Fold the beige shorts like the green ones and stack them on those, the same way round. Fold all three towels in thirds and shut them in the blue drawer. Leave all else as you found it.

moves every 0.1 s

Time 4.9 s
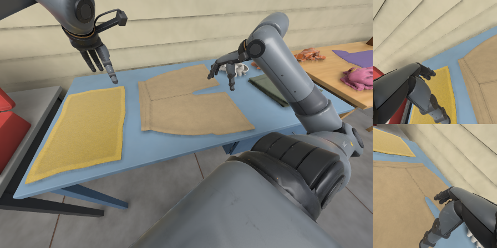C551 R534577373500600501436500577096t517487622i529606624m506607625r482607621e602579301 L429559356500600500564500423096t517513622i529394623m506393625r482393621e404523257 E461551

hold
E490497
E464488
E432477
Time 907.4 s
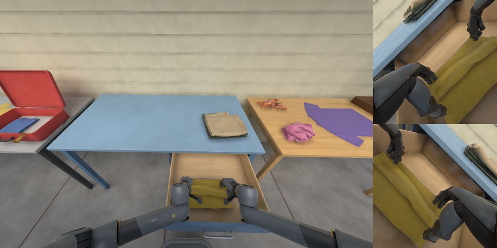C543 R554696318502599488484512598068t517504624i527589624m506589624r484589621e613599246 L499698319498599488481488403068t517495623i527411625m506411624r484411622e420624255 E500543

R500499497499500500500 L499499497499500500500
R501499498 L500498497
R500498498 L500498498499500501500
R500498498499500499500 L500499498
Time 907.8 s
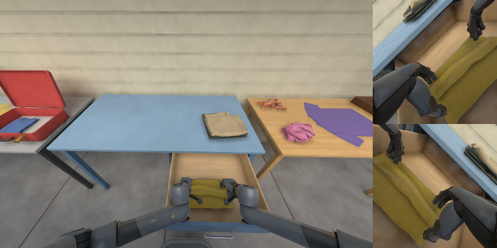C543 R554695317502599487484513598068t517504624i527589624m506589624r484589621e614598246 L499697318497599487482486403068t517495623i527411625m506411624r484411622e420624255 E500543

hold
hold
hold
hold
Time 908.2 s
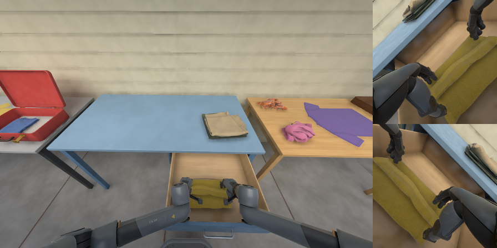C543 R554695317503599486484514598068t517504624i527589624m506589624r484589621e614598246 L499697317497599486481486403068t517495623i527411625m506411624r484411622e420624255 E500543

hold
hold
R499499503498501500500t500502500i500495500m500497500r500497500 L501499505498499500500t500496500i500503500m500503500r500502499
R498499506496501500500t500508500i499493500m500492500r501492500 L502498509495499501500t500491500i499508500m500508500r501507499
R497499509495501500500t500511500m500490500r501490500e499497518 L503498512495499501500t500494500i499510500m500511500r501510500
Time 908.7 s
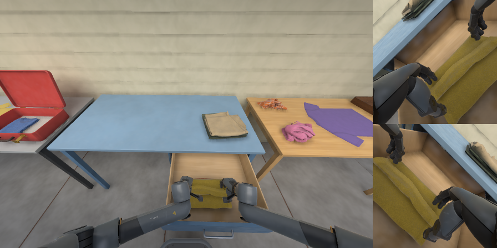C543 R554695318502599483485517597062t517506624i527585624m506586624r484586621e614598249 L499697319497598483483483403062t517492623i527414625m506414625r484414621e421624257 E500543

R498499509494502499500i499494500m500495500r500495500 L503498512495498501500t500495500i500505500m500505500r500505500
R498498508494502499500t500503500i499495501m500496500r500496500 L502498512495498501500t500496500i500504500m500504500r500504500
R497499507494501499500t500498500i500499501m500499500 L503498511495499501500t500496500m500502500
R498501508495501499500t501506499i500496500m500497500 L502501510494498501500t500495500i500504500
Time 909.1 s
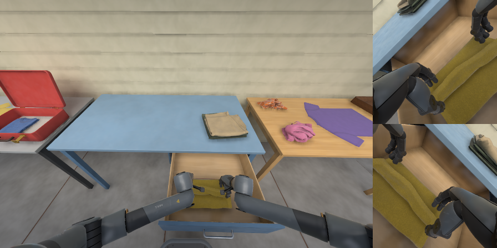C543 R553694321503597475487526596049t517514624i526579625m506579624r485579621e613597256 L500696324496597475485475404049t517486623i526421625m506421625r485421621e425624262 E500543

R498502510495502499500t500501500i500499500m500499500 L503503509494498501500t500499500i500501500
R498504510494503499500t500505500i500496500m500498500 L503504510495498501500t500495500i500504500m500502500
R498504509495502500500t500499500i500501500m500500501 L502503509495498500500t500501500i500499500m500501500
R499502505497501500500i500501500m500501500 L501502505t500501500
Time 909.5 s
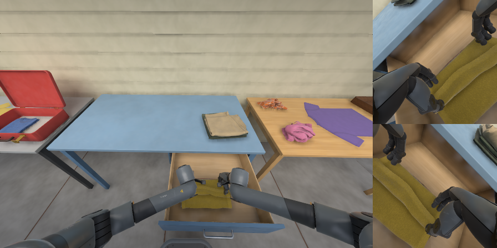C543 R552696325503594467491533594043t517517624i526577625m506578625r485578621e610599261 L501698327496594467488467406042t517482623i526424625m506423625r485421621e430623266 E500543

Ri500501500m500501500 L501500501499499500500m500499500
hold
hold
R500504497 L500504498
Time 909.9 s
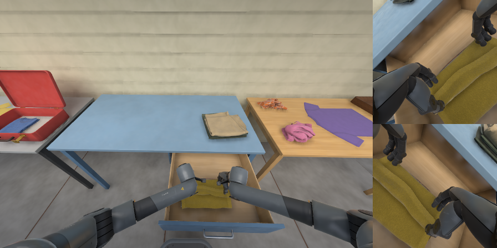C543 R552696325503594466491534594046t517516623i526578625m506578625r485578621e609599262 L501698328496594466489466407046t517485623i526422625m506422625r485421621e431623267 E500543

R500509495 L500509496
R499511494 L500510494
R499510494 L499509493
R500507494 L499507493
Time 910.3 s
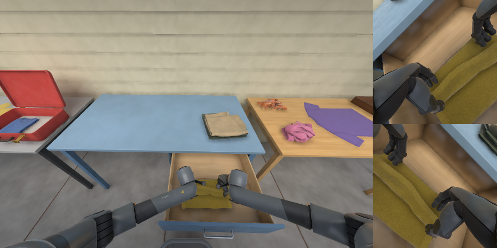C543 R552700323503594466491534594046t517516623i526578625m506578625r485578621e608601261 L501701325496594466489466407046t517485623i526422625m506422625r485421621e431624266 E500543

R500505494 L499505494
R500504494 L500504494
R500504493 L500503494
R500502491 L500502491
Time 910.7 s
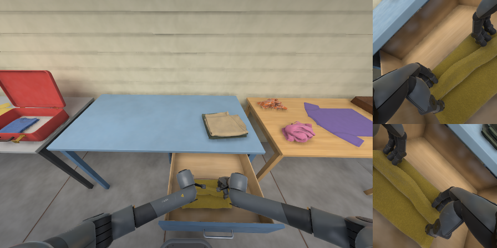C543 R552702320503594466491534594046t517516623i526578625m506578625r485578621e608602259 L501703323496594466489466407046t517485623i526422625m506422625r485421621e431624264 E500543

R499500489 L499500488e494500496
R500499488 L499500487
R500500487 L500500488
R499500487 L500500488
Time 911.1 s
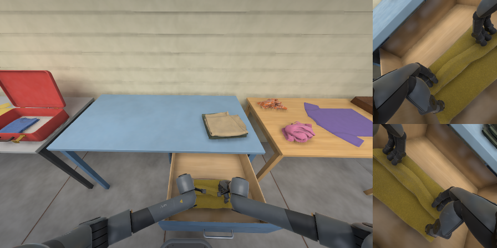C543 R552702315503594466491534594046t517516623i526578625m506578625r485578621e610601256 L501704318496594466489466407046t517485623i526422625m506422625r485421621e429625261 E500543

R499500487 L500500487
R500500488 L499500487
R500500488 L500500487
R500500488 L500500487
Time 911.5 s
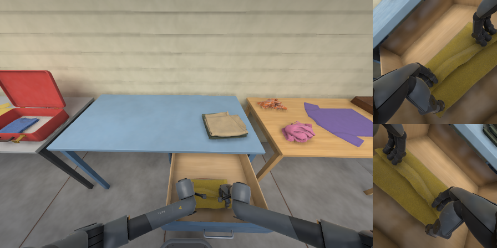C543 R552702310503594466491534594046t517516623i526578625m506578625r485578621e611601252 L501703312496594466489466407046t517485623i526422625m506422625r485421621e427625258 E500543

R500499488 L500500488
R499498488e504496497 L499498488
R499496490 L499496489
R500494490 L500495489
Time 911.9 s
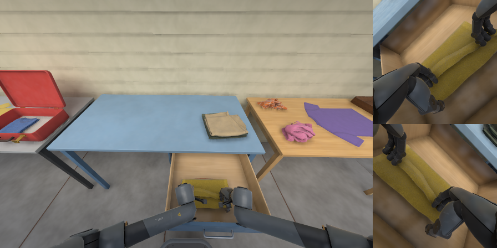C543 R551701305503594466491534594046t517516623i526578625m506578625r485578621e612599250 L501702307496594466489466407046t517485623i526422625m506422625r485421621e425626254 E500543

R500494490 L500494489
R500494490 L500494489
R500494490 L500494490
R500491492 L499492492
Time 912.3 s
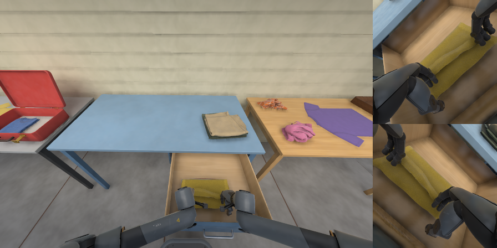C543 R551698300503594466491534594046t517516623i526578625m506578625r485578621e614597247 L501700302496594466489466407046t517485623i526422625m506422625r485421621e423626251 E500543

R500489495 L499489495
R500492498 L500492497
hold
hold
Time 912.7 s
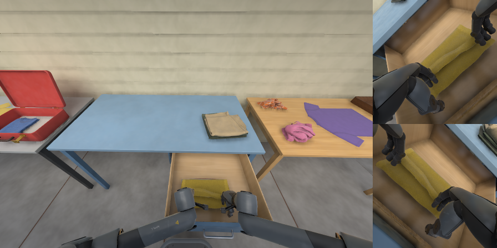C543 R551695299503594466491534594046t517516623i526578625m506578625r485578621e616595247 L501697301496594466489466407046t517485623i526422625m506422625r485421621e422626250 E500543

hold
hold
hold
hold
R500496508 L500496508e500498508
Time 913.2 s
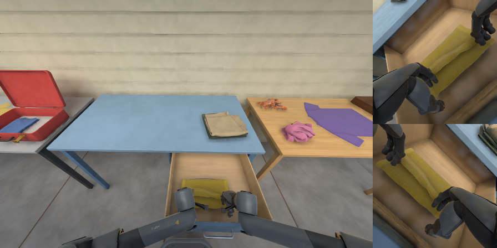C543 R552695299503594466491534594046t517516623i526578625m506578625r485578621e616595247 L501697301496594466489466407046t517485623i526422625m506422625r485421621e422626250 E500543

R500493516 L501493518
R500495523 L501495528
R500498526 L501498535
R500499526 L501499537
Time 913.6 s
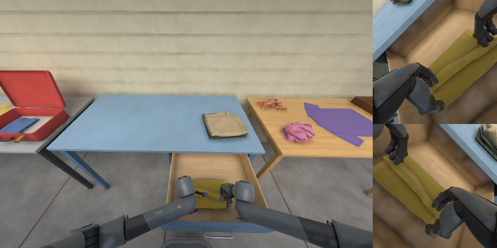C543 R551693309503594466491534594046t517516623i526578625m506578625r485578621e615596252 L501695314496594466489466407046t517485623i526422625m506422625r485421621e425625257 E500543

R501501525 L500500535
R501504520 L500504526
R500508513 L500508516
R500510510 L500509510
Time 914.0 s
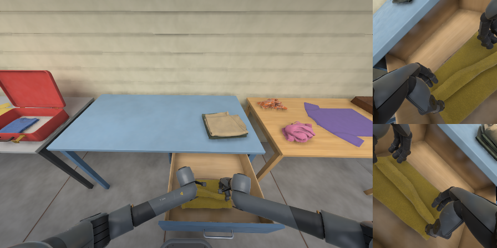C543 R552696317503594466491534594046t517516623i526578625m506578625r485578621e612598256 L501697324496594465489465407046t517485623i526422625m506422625r485421621e429624264 E500543

R500509508 L500509509
R500505505 L500506506
hold
R500500500
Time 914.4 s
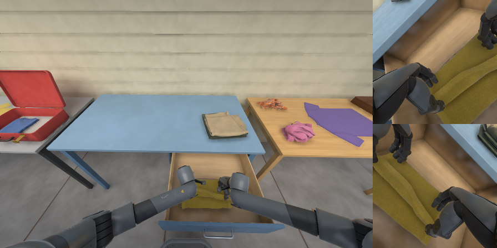C543 R552698319503594466491534594046t517516623i526578625m506578625r485578621e610600258 L501699326496594466489466407046t517485623i526422625m506422625r485421621e431623265 E500543

hold
R500501499 L500501499
R500505497 L500504498
R500508495 L500508497
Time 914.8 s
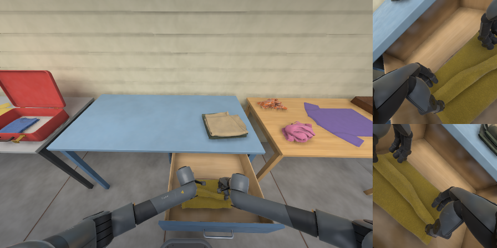C543 R552699318503594466491534594046t517516623i526578625m506578625r485578621e610600257 L501701325496594466489466407046t517485623i526422625m506422625r485421621e431624265 E500543

R500510494 L500510497
R500510494 L500510496e501500501
R500508495 L500508497
R499505497 L499505499
